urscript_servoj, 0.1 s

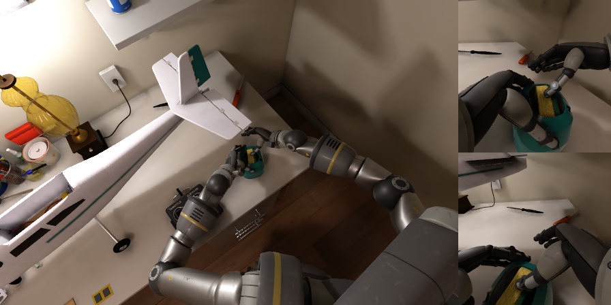R joints 95 -8 -93 55 -92 25 -137, 648 302 101, -34 61 -72, 88 48 0, 76, tips 12 -3 104, 17 84 106, 3 86 105, -11 86 102, -24 85 87. L joints 10 54 -1 116 -137 34 -107, 599 296 77, 37 -66 -66, -87 -49 0, 81, tips 14 17 101, 18 -92 103, 4 -93 105, -10 -87 103, -23 -82 89. Torso joints 175. Camera 235 238 974, 38 14 -91, 18 -98 -7
servoj([1.6522, -0.1366, -1.6298, 0.9649, -1.6020, 0.4336, -2.3966]) # right
rq_move(16) # right
set_thumb([0.012, -0.003, 0.104]) # right
set_index([0.017, 0.084, 0.106]) # right
set_middle([0.003, 0.086, 0.105]) # right
set_ring([-0.011, 0.086, 0.102]) # right
set_little([-0.024, 0.085, 0.087]) # right
servoj([0.1776, 0.9457, -0.0240, 2.0310, -2.3981, 0.5994, -1.8671]) # left
rq_move(0) # left
set_thumb([0.014, 0.017, 0.101]) # left
set_index([0.018, -0.092, 0.103]) # left
set_middle([0.004, -0.093, 0.105]) # left
set_ring([-0.010, -0.087, 0.103]) # left
set_little([-0.023, -0.082, 0.089]) # left
set_torso([0.175])

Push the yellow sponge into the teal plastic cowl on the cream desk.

servoj([1.6883, -0.0825, -1.6126, 1.0260, -1.5911, 0.4602, -2.3865]) # right
rq_move(19) # right
set_thumb([0.010, -0.002, 0.104]) # right
set_index([0.017, 0.086, 0.105]) # right
set_middle([0.004, 0.087, 0.105]) # right
servoj([0.1764, 0.9451, -0.0236, 2.0314, -2.3988, 0.5988, -1.8675]) # left
rq_move(1) # left
set_thumb([0.013, 0.017, 0.100]) # left
set_index([0.018, -0.092, 0.102]) # left
set_middle([0.004, -0.094, 0.104]) # left
set_ring([-0.010, -0.088, 0.103]) # left
set_little([-0.024, -0.082, 0.089]) # left
